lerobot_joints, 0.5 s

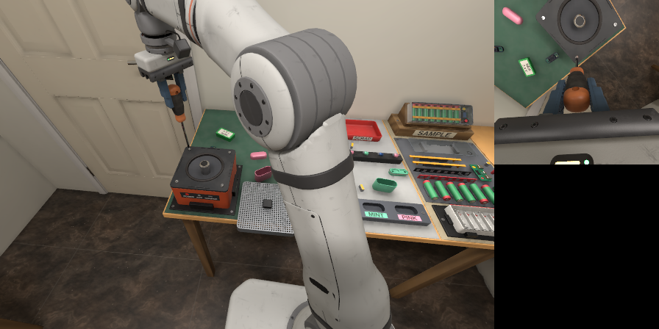R joints -45 26 65 0 89 -12, 470 408 273, 0 0 -100, -84 55 0, 31. Torso joints 352. Base. Head 8 48. Camera 2 161 579, 66 9 -74, 14 -99 0
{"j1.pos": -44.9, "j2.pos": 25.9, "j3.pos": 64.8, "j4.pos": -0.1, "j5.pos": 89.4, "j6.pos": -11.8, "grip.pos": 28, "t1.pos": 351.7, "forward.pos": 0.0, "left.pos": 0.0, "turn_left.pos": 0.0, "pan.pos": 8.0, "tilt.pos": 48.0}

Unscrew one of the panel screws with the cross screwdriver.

{"j1.pos": -44.8, "j2.pos": 25.9, "j3.pos": 64.8, "j4.pos": 0.0, "j5.pos": 89.3, "j6.pos": 55.1, "grip.pos": 20, "t1.pos": 351.7, "forward.pos": 0.0, "left.pos": 0.0, "turn_left.pos": 0.0, "pan.pos": 8.0, "tilt.pos": 48.0}
